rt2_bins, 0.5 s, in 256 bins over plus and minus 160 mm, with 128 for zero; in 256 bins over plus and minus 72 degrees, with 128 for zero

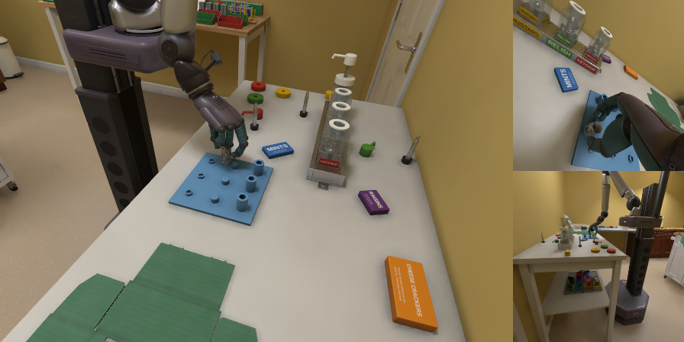R 381 -191 909, 0 0 -100, 98 -21 0, 37, tips 15 21 124, 24 73 125, 6 73 125, -10 41 66, -22 39 59. Base. Camera 582 -708 1289, -18 76 -63, 96 28 7

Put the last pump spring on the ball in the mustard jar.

0 128 128 128 128 128 128 181 128 132 128 128 125 128 128 124 128 128 128 128 128 128 128 128 128 128
